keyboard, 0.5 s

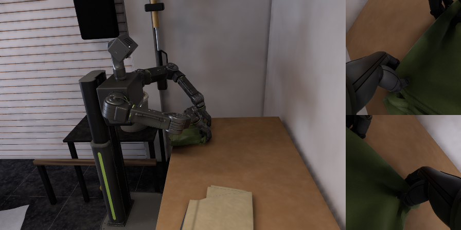R 128 869 1442, -13 99 1, 99 13 -7, 6, tips 16 36 102, 17 55 105, 4 53 105, -11 52 103, -24 51 92. L 139 867 1596, -30 95 9, -91 -31 26, 5, tips 14 -36 101, 18 -54 104, 4 -54 104, -11 -53 102, -24 -54 92. Base. Camera 888, -3 43 90, 100 8 0

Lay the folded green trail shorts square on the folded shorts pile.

R> x6 L> a6 r1 w1 x5 thumb 2 -15 -7 index -1 8 -3 middle 0 6 -1 ring 0 3 0 little 0 3 0
